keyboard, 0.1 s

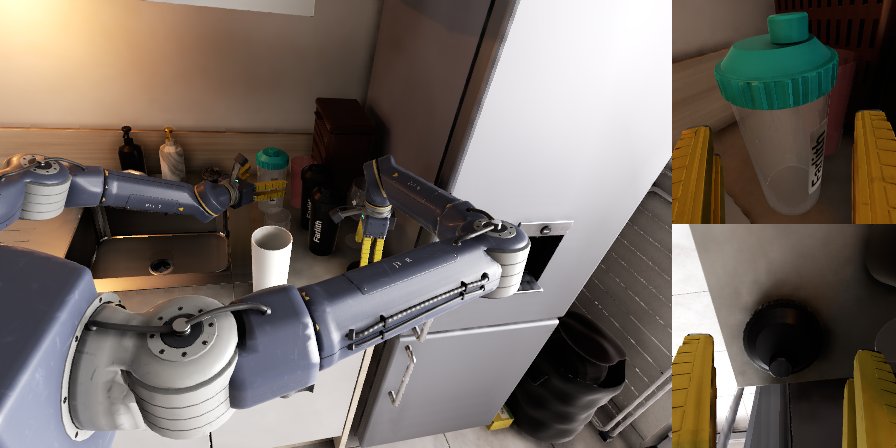R 165 685 799, 1 100 1, -1 -1 100, 105. L -121 640 1055, 52 15 84, 85 -1 -52, 106. Camera 754, 8 59 80, 99 -13 0

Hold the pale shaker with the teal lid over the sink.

R> a7 r21 s1 e3 L> d4 f1 w7
